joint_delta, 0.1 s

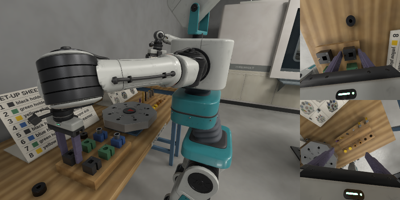R joints 110 72 -90 112 -77 101 -100, 402 -339 268, 6 5 -100, -62 -78 -8, 128. L joints 99 70 -117 103 -91 72 -56, 423 393 61, 0 0 -100, 100 3 0, 64. Torso joints 380. Base. Camera -45 691 472, 40 -85 -35, -90 -43 2

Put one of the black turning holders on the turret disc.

L500500500500500500500460 B500500500
